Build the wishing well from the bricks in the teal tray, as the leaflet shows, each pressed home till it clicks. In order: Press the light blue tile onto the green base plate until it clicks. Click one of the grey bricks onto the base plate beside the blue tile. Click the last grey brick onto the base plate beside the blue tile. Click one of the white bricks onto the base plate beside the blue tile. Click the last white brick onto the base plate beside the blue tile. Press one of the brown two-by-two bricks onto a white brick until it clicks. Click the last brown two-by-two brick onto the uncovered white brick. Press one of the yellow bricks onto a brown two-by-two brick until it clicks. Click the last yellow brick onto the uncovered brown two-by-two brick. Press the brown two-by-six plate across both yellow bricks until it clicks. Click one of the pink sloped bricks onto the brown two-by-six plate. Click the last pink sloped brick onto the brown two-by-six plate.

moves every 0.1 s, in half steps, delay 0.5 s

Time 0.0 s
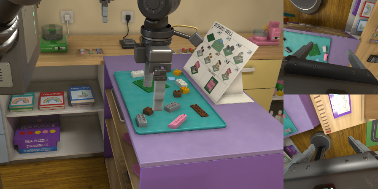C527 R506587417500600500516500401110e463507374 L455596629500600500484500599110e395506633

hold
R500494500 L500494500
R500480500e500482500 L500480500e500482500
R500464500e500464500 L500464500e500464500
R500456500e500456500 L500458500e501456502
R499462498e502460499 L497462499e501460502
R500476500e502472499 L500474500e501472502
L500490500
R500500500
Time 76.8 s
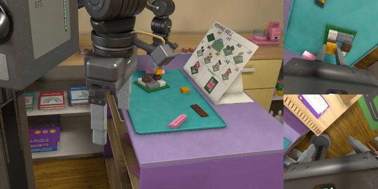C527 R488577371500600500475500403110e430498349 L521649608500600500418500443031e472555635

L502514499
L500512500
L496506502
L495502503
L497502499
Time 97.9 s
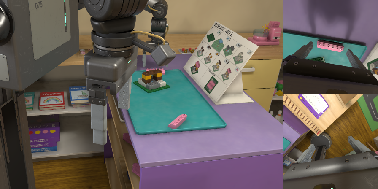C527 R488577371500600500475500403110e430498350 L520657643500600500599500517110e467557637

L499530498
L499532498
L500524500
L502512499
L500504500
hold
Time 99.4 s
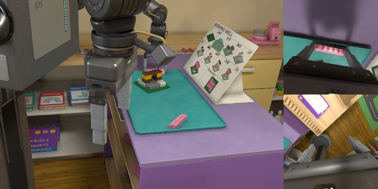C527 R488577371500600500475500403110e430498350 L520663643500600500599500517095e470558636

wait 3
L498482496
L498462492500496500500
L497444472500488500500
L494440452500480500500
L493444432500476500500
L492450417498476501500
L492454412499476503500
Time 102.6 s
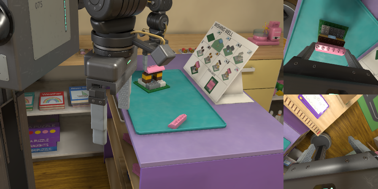C527 R488577371500600500475500403110e430498350 L516642602500600500582500558094e470555636

L504502503
L498502505
L496502502
L499504498
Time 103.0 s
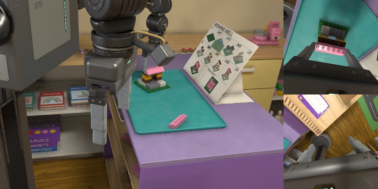C527 R487577371500600500475500403110e430498350 L515644602500600500582500558094e470556636

L499514498500502500500
L499524498
L500524500
hold
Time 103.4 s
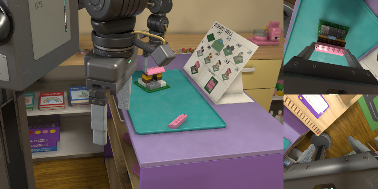C527 R488577371500600500475500403110e430498350 L516644602500600500582500558094e471556636

hold
hold
L500510500
L500502500500500500510
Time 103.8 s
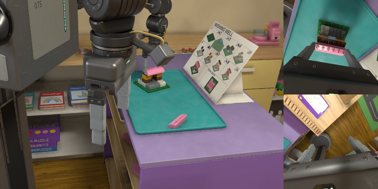C527 R487577371500600500475500403110e430498350 L516645602500600500582500558095e471556635

L500500500500500500509
hold
hold
L499496498500502500500
L500480496500504500500
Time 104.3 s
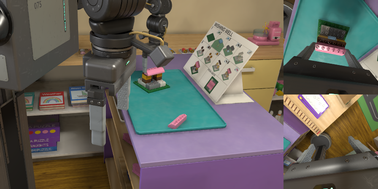C527 R487577371500600500475500403110e430498349 L516645602500600500582500558094e471556636

L504464489500510500500
L511466463500532500500
L518478433500556500506
Re500500500 L524496414500574500500e571500467
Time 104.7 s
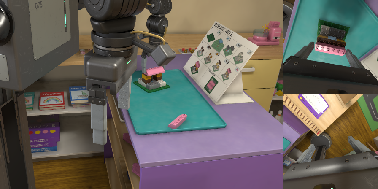C527 R488577371500600500475500403110e430498350 L516645602500600500582500558103e471556636

L527508411500584500500e578500459
L527512411500588500500e583492452
Re499498498 L524514410500588500500e586480444
L526510409500588500500e585474437
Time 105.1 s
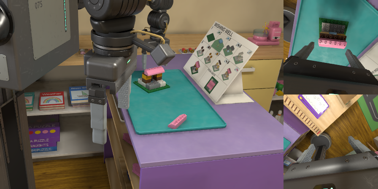C527 R487577371500600500475500403110e430498350 L517639597500600500590500543103e472555635

L524510410500588500500e580476431
L524510410500590500500e576484424
L525512411500590500500e570490425
L526512409498588501500e564496423
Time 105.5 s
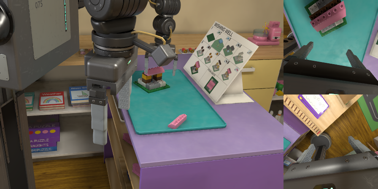C527 R488577371500600500475500403110e430498350 L522641578500600500599500484109e488555627

L526512409498588501500
L524512410500590500500
L524512410500590500500
L524512410499588498500
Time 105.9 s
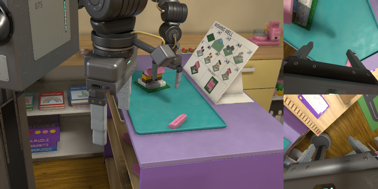C527 R488577371500600500475500403110e430498350 L527643561500600500575500433109e505551612

L523514412499586498500e538500414
Re500500500 L521526422500574500500e530512420
Re500500500 L518536437500556500500e521528436
L511542463498534501500e512530461
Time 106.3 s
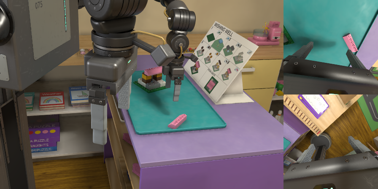C527 R488577371500600500475500403110e430498350 L532646542500600500519500402109e518550595

L504538487e504528485
L500522500499502498500e502516495
hold
L500498500
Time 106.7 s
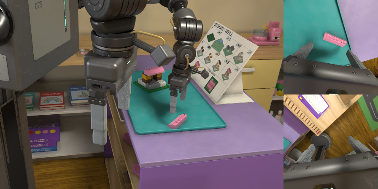C527 R488577371500600500475500403110e430498350 L537650523500600501455500411109e526552576

hold
hold
hold
hold
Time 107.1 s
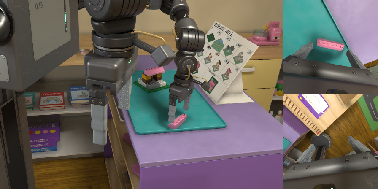C527 R488577371500600500475500403110e430498350 L538657519500600500446500416109e528557571

L500516500
L500530500
L500532500
L500524500
hold
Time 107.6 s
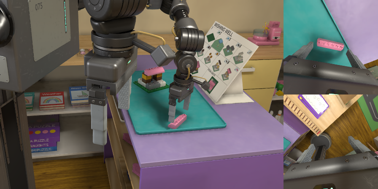C527 R488577371500600500475500403110e430498350 L538657519500600500446500416109e528557571

hold
L499500498
L500500500500500500477
L500502500
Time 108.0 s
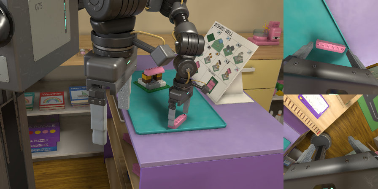C527 R488577371500600500475500403110e430498350 L538661519500600500446500416109e528560570

hold
hold
hold
hold
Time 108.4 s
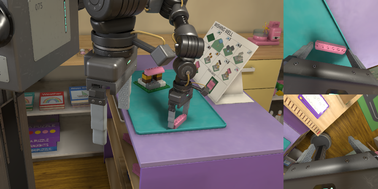C527 R488577371500600500475500403110e430498350 L538663519500600500446500416109e528561570

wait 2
R500494500e501492497 L500496500e500494500
R500482500e501480497 L500482500e500482500
R500466500e502466499 L500466500e500466500
R498456501e500458500 L498456501e500458500
R498458501e500456500 L500458500e500458500
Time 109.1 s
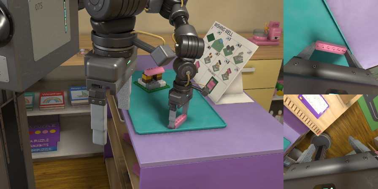C527 R488577371500600500475500403110e430498350 L538663519500600500446500416095e528562570

R498470501e502468499 L500470500e500470500
hold
R502498499
hold
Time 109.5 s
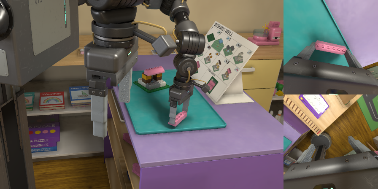C527 R488574371500600500475500403110e430494350 L539659519500600500446500416095e528558570

hold
hold
L492494520500504500500
L486488543500506500500
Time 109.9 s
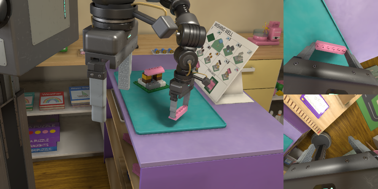C527 R487567371500600500475500403110e430488349 L538653519500600500446500416095e528552570

L479482569500508500500
L474476587500510500500
L471474599500512500500
L469472603500512500500
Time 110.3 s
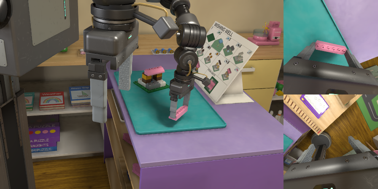C527 R488567371500600500475500403110e430488350 L538653520500600500446500416095e528552570

L468472601501512502500
L468472601501512502500e441476592
L469474603500512500500e432476588
L469474603500512500500
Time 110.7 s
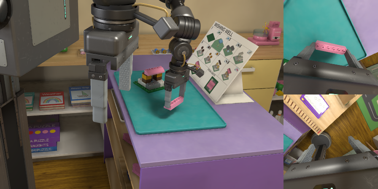C527 R488567371500600500475500403110e430488350 L534649535501600500440500420095e524549583

L470474600500512500500
L468472601501512502500
L470472600501512502500
L470472600501512502500
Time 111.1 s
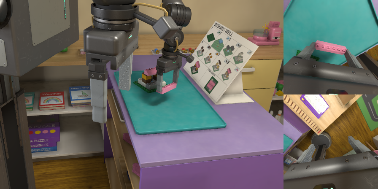C527 R488567371500600500475500403110e430488350 L527643556500600500433500426095e512544603

L468474601500512500500
L469478598500512500500
L471492590502512499500
L478510576503510501500
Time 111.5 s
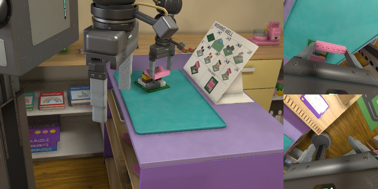C527 R488567371500600500475500403110e430488349 L521637577500600500427500432095e495541622

L486526547503506501500
L496532520
L500526504
L502512499
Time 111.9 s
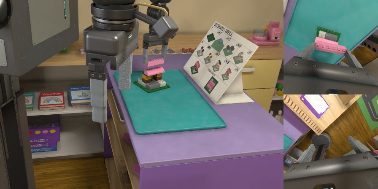C527 R487567371500600500475500403110e430488349 L515632598500600499421500439095e473543635

L499504498
hold
hold
hold
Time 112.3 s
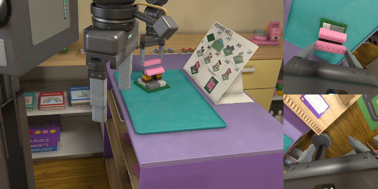C527 R488567371500600500475500403110e430488350 L512638607500600500419500442095e466546637

hold
hold
hold
L502508499
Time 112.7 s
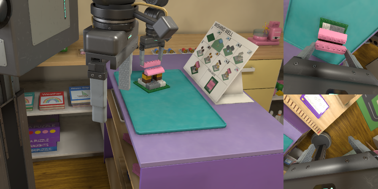C527 R487567371500600500475500403110e430488350 L512639607500600500419500442095e466546637

L504518500
L504520498
L501516497
L501512497
L502510499
L502512499
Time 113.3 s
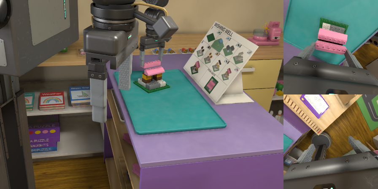C527 R487567371500600500475500403110e430488350 L512640607500600500419500442095e467546637

L500512500
L497506499
L496502497
hold
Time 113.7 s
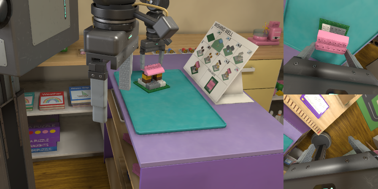C527 R488567371500600500475500403110e430488350 L513643606500600500419500442095e469546636

L500504500
L500514500
L500524500
L501524502
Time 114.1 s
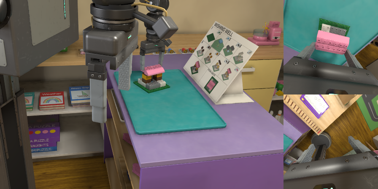C527 R487567371500600500475500403110e430488349 L513644606500600500419500442095e469546636

hold
hold
hold
L500510500
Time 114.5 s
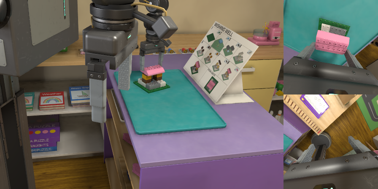C527 R487567371500600500475500403110e430488350 L513645606500600501419501442095e469546636

L500502500498500501510
L500500500498500501509
hold
hold
L498496501
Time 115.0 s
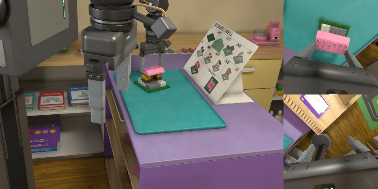C527 R487567371500600500475500403110e430488349 L513645606500600501419501442095e470546636

L498476501
L501456497
L508440476
L514436453500500500506
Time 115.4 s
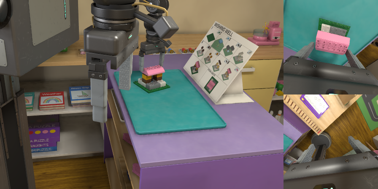C527 R488567371500600500475500403110e430488350 L513645606500600500419500442104e469546636

L523448426
L530468407
L530478400
L527480406e583472452
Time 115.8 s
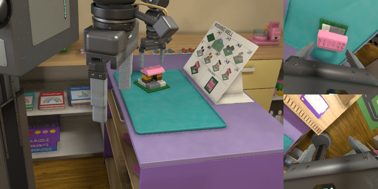C527 R488567371500600500475500403110e430488350 L513639606500600500419500442104e468546637

L521484425e568474457
L516488447e549484464
L506494472e524494481
L502498490e509500491
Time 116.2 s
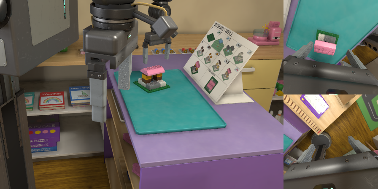C527 R487567371500600500474500403110e430488350 L518630589500600500419500442110e477543633

L500500500
hold
hold
hold
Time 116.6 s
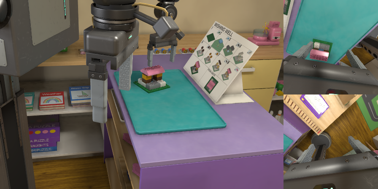C527 R488567371500600500475500403110e430488350 L522627575500600500419500442110e491538624

hold
hold
hold
hold
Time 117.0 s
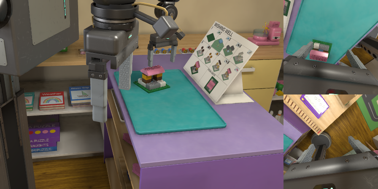C527 R488567371500600500475500403110e430488349 L522627575500600500419500442110e492538623

hold
hold
hold
hold
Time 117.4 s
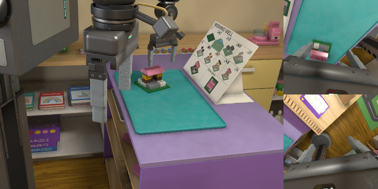C527 R488567371500600500475500403110e430488349 L522627575500600500419500442110e492538623

hold
hold
hold
hold
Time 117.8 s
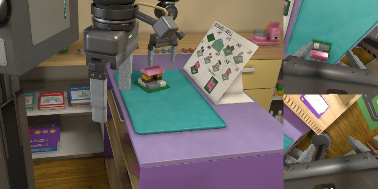C527 R488567371500600500475500403110e430488349 L522627575500600500419500442110e492538623

done
